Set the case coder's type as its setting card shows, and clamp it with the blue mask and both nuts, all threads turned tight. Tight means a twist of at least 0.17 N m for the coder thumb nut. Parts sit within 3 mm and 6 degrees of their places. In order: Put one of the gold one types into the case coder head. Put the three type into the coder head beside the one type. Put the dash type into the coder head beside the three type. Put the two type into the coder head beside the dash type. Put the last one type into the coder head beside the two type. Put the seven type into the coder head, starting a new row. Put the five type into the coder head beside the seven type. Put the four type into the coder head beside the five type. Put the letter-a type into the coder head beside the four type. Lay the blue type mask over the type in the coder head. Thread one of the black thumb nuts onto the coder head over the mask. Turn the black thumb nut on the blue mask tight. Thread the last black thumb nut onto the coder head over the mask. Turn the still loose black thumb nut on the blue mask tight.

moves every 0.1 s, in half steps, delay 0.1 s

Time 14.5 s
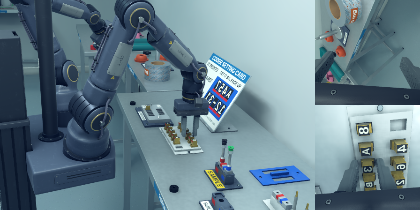C521 R534643559500600500403500476029e486534523 L451599701534571562438566458110e381532611

R498500499500500500479
hold
hold
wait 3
R498484499
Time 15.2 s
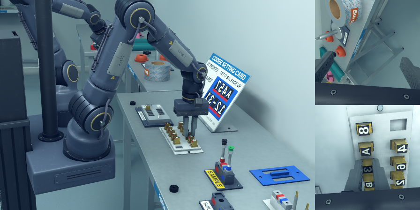C521 R534643558500600500403500476015e486534523 L451599701534571562438566458110e381532611

R498456499
R492442512
R477448531
R462468554
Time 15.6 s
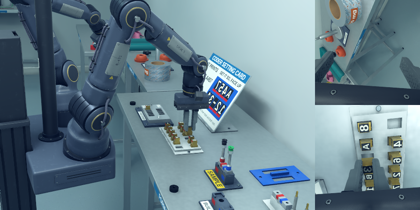C521 R533636559500600500403500476015e482533520 L452599701534571562438566458110e381532611

R448484576
R436496590e497494534
R435500591
R436500590
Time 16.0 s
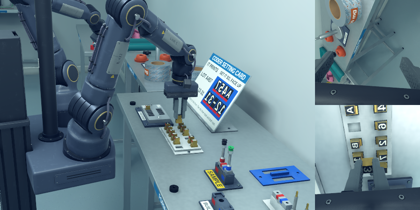C521 R523632574500600499403500476015e480532523 L451599701533571562438566458110e381532611

R437500592
R437500592
R434500593
R438500586
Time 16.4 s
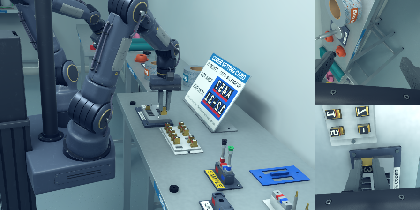C521 R510632593500600499403500476015e481532534 L451599701533571562438566458110e381532611

R447502577
R457512565
R475524546
R488526526
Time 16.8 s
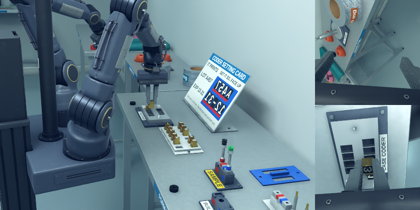C521 R499633609500600499403500476015e480533546 L451599701534571562438566458110e381532611

R496512509
R499502502
hold
hold
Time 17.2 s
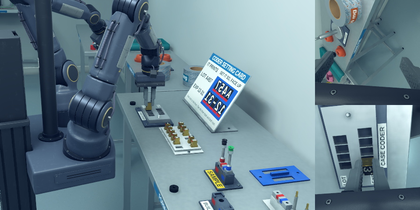C521 R497637613500600500403500476015e481534550 L451599701534571562438566458110e381532611

hold
hold
hold
R501498496
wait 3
R498500499
R497504501
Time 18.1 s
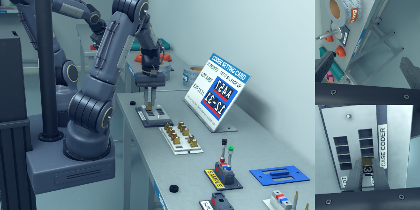C521 R498637613500600500403500476015e481534550 L451599701534571562438566458110e381532611

R497506501
R498506499
R499506497
R499506497
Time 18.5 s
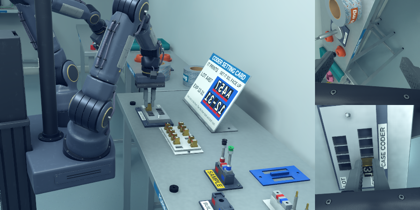C521 R497638613500600500403500476015e481535551 L451599701534571562438566458110e381532611

R499504497
hold
hold
hold
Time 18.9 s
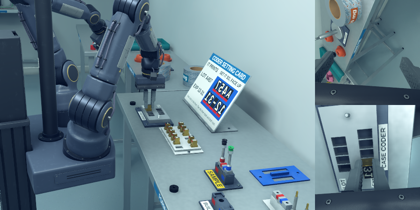C521 R497639613500600500403500476015e482535551 L451599701534571562438566458110e381532611

R499506497
R499514497
R499512497
R499508497500500500511
hold
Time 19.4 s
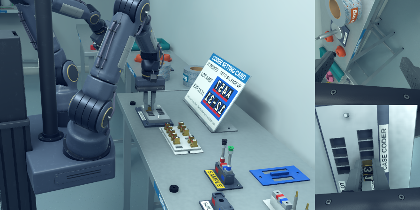C521 R497641613500600500403500476015e482535552 L451599701534571562438566458110e381532611

hold
hold
hold
hold
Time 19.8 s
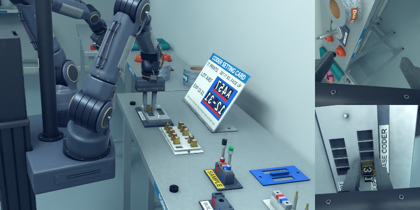C521 R498642613500600500403500476026e482535553 L451599701534571562438566458110e381532611

R498494499
R499474494
R505454484501498498503
R520464456e489484452
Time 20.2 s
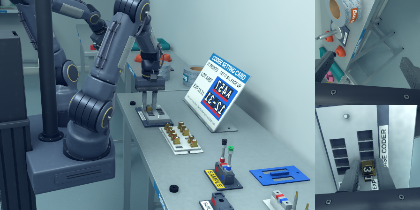C521 R498641613500600500403500476026e482535551 L451599701534571562438566458110e381532611

R536486428500500500500e495488442
R545498410e500492435
R545500405e498494434
R547500404
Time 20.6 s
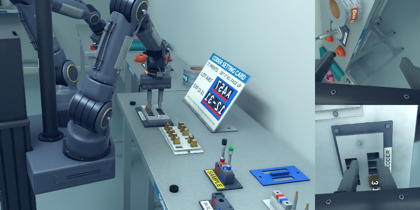C521 R504636600500600500403500475029e481532539 L451599701534571562438566458110e381533611

R544502407
R536510423
R528520439
R516532468
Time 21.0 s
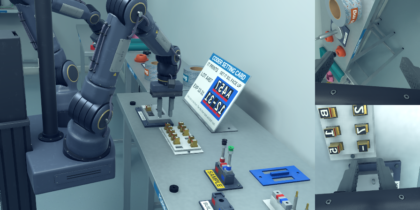C521 R513636583500600501403500475029e480532527 L451599701534571562438566458110e381532611

R506538487
R498526499
R498510499
hold
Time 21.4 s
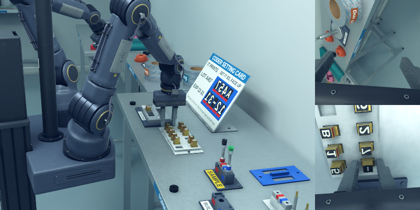C521 R516643577500600500403500475029e483532529 L451599701534571562438566458110e381533611

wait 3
R499498502
hold
hold
R498500499
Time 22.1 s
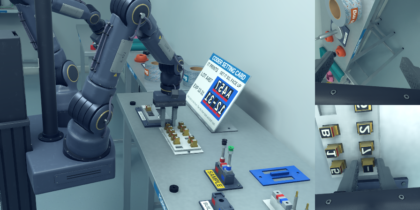C521 R516643578500600500403500475029e483533529 L451599701534571562438566458110e381532611

hold
hold
R498500499500500500479
hold
hold
R498498499
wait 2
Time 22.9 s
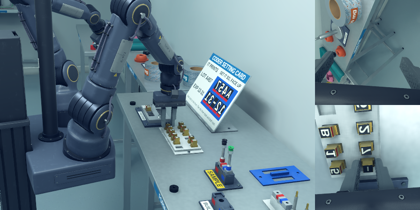C521 R516643578500600500403500475017e483533529 L451599701534571562438566458110e381532611

hold
hold
R498484499
R498460499
R495446508
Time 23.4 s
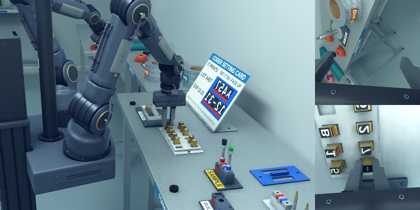C521 R516642577500600500403500475015e482532528 L452599701534571562438566458110e381533611

R486448522
R473464545
R460484567
R452496583
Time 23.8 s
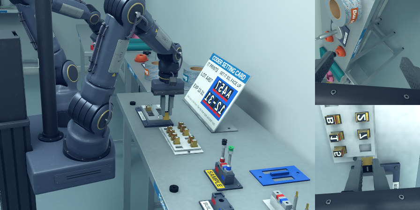C521 R513633582500600500403500475015e479531526 L451599701534571562438566458110e381532611

R450500587
R451502582
R458504571
R469512558
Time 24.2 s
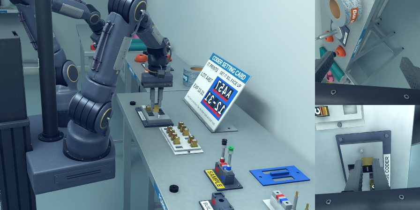C521 R503633600500600499403500475015e480532538 L451599701533571562438566458110e381532610

R482524541
R490524522
R496512509
hold
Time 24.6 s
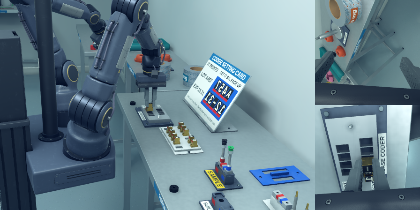C521 R498636609500600500403500475015e481534547 L451599701534571562438566458110e381533611

R499498497
hold
R499500497
hold
R499502497
R499502497
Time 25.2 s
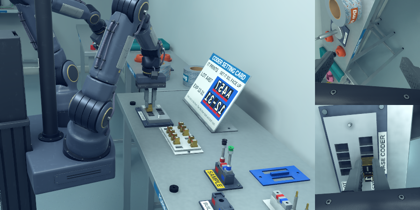C521 R498637609500600500403500475015e481534547 L451599701534571562438566458110e381532611

R499504497
R499504497
R499508497
R499508497
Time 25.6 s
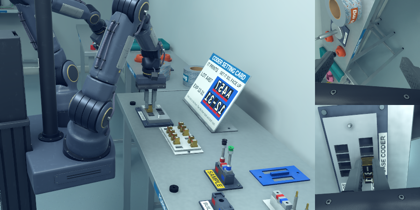C521 R498638609500600500403500475015e482534548 L451599701534571562438566458110e381532611

hold
R498500499
hold
hold
R498506499
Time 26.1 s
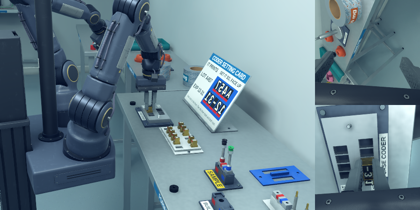C521 R498640609500600500403500475015e482534548 L451599701534571562438566458110e381532611

R499512497
R499512497
R498508499500500500511
hold
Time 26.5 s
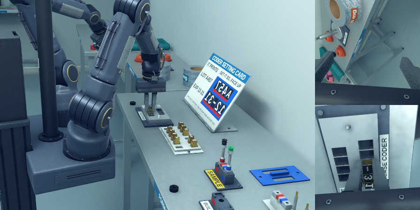C521 R498642609500600500403500475015e482535549 L451599701534571562438566458110e381533611

hold
hold
R499496497
R502474494
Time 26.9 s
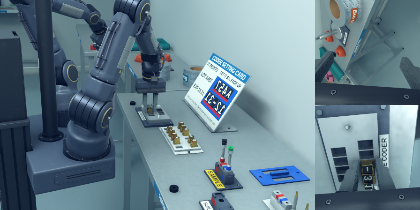C521 R498642609500600500403500475026e482535550 L451599701534571562438566458110e381533611

R505454484500500500503e484486466
R518462454e486484448
R531484424e493488438
R540498407
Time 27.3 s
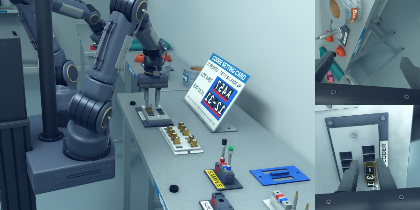C521 R501636603500600500403500475029e480533544 L451599701534571562438566458110e381532611

R543500402
R543500402
R540500402
R539500404500500500500
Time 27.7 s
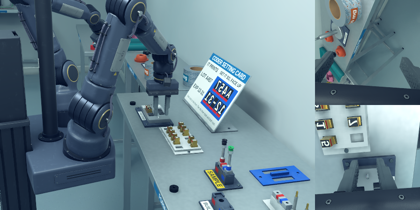C521 R510636583500600500403500475029e480531529 L451599701534571562438566458110e381532611

R541502405
R533510421
R525520440
R514532468
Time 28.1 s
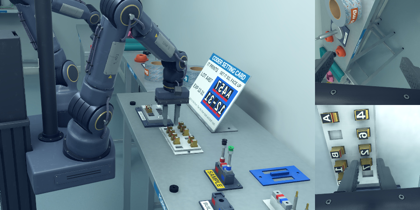C521 R518637565500600501403500475029e477532518 L451599701534571562438566458110e381532611

R504538486
R499526497
hold
hold
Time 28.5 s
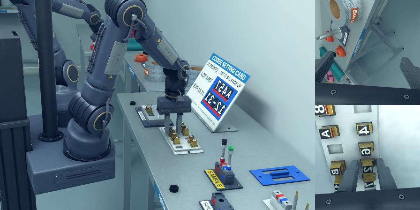C521 R519643563500600500403500475029e480532520 L452599701534571562438566458110e381532611

hold
R500500500500500500479
hold
hold
R498498499
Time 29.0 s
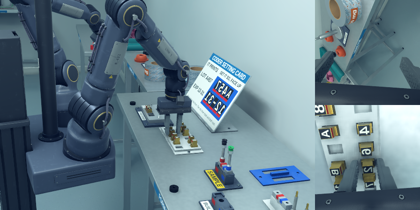C521 R520643563500600500403500475029e480532520 L451599701534571562438566458110e381532611

hold
hold
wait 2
R497486501
R498460499
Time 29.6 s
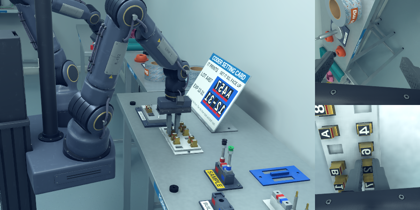C521 R519643563500600500403500475015e480532520 L451599701534571562438566458110e381532611

R495444508
R487446523
R478464545
R467484569
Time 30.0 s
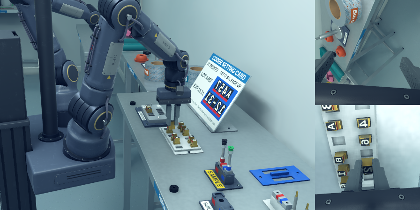C521 R519635564500600500403500475015e476531516 L451599701534571562438566458110e381532611

R458496585
R455500590
R454500592
R455500590
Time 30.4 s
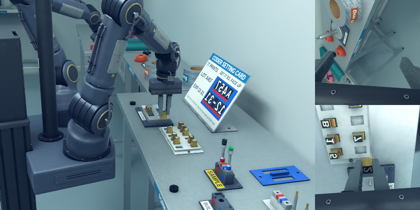C521 R512632579500600500403500475015e478531524 L451599701533571562438566458110e381532611

R458502585e505500565
R464506572
R472512561
R483524541
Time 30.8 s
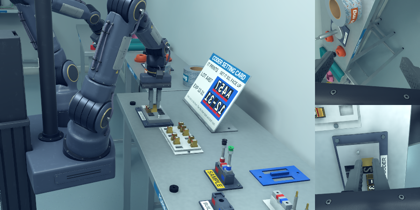C521 R502633599500600500403500475015e480531537 L451599701534571562438566458110e381532611

R492524523
R496514509
hold
hold
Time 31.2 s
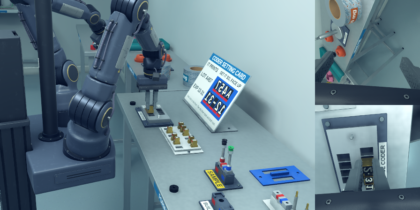C521 R499637605500600500403500475015e481533544 L451599701534571562438566458110e381532611

hold
R499498497
hold
R499498497
hold
R499498497
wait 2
R499500497
R499502497
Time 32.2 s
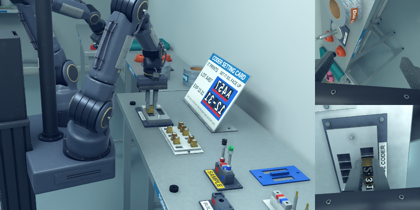C521 R500637605500600500403500475015e481533544 L451599701534571562438566458110e381532611

R499504497
R499506497
R499508497
R498508499
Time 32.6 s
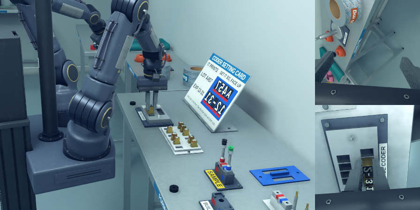C521 R500638604500600500403500475015e481533544 L451599701534571562438566458110e381532611

hold
R499502497
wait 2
R499506497
R499512497
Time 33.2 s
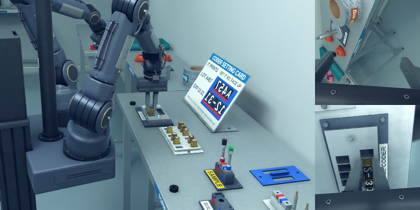C521 R499639605500600500403500475015e482533545 L451599701534571562438566458110e381532611

R499512497
R499508497500500500511
hold
hold
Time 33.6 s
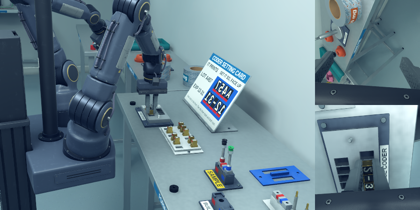C521 R500642605500600500403500475015e482534546 L451599701534571562438566458110e381532611

hold
hold
hold
R499496497
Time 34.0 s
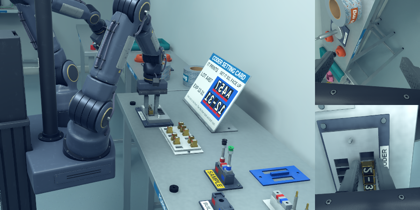C521 R500642605500600500403500475026e482534546 L451599701534571562438566458110e381532611

R504474493
R513456484501500498503
R536464459
R560486434
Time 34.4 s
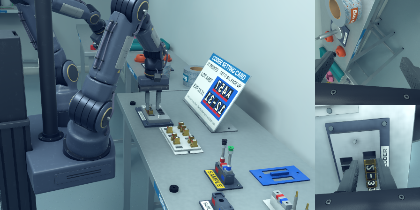C521 R502636602500600501403500475029e481533542 L451599701534571562438566458110e381532611

R573500421
R575502418
R575502418
R572502420
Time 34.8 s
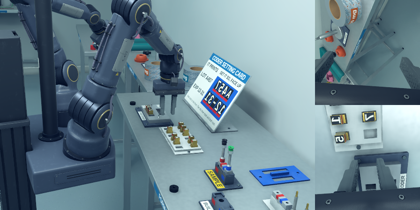C521 R517636586500600501403500475029e483532532 L451599701534571562438566458110e381532611

R563508429
R550516446
R530530469
R510540488
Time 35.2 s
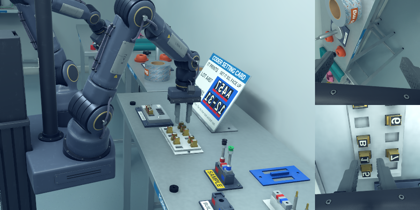C521 R530639573500600501403500475029e486534527 L451599701534571562438566458110e381532611

R499528497
R498510499
hold
hold
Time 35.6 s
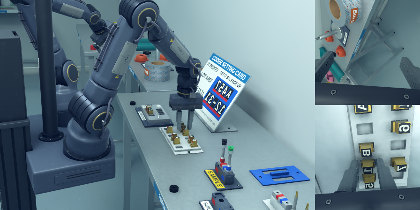C521 R530644573500600501403500475029e489535529 L451599701534571562438566458110e381532611

R497498501
hold
R497498501
R498498503
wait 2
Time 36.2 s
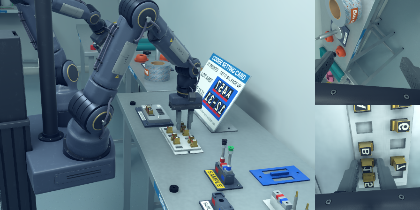C521 R530643573500600501403500475029e489535529 L451599701534571562438566458110e381532611

hold
R498500499500500500479
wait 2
R498498499
hold
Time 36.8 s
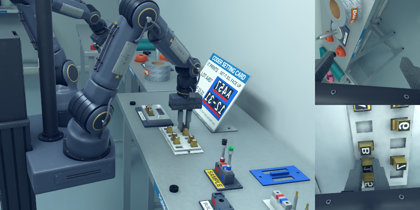C521 R530644573500600500403500475015e489535529 L451599701534571562438566458110e381532611

hold
R498494499
R498470499
R494446501
R481442514
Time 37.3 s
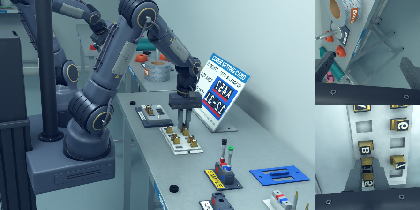C521 R530642573500600500403500475015e488534528 L452599701533571562438566458110e381532611

R464456529
R442476548
R425492563
R419500569
